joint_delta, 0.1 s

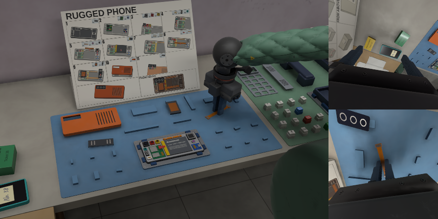R joints 113 56 -122 110 -83 74 -52, 731 -332 774, 0 0 -100, -98 -20 0, 10. L joints 109 59 -94 96 -79 101 -143, 783 423 997, 0 0 -100, 0 -100 0, 110. Torso joints 465. Camera 34 266 1506, 67 -38 -64, -47 -88 4

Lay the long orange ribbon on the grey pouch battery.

R504500503501503506500498
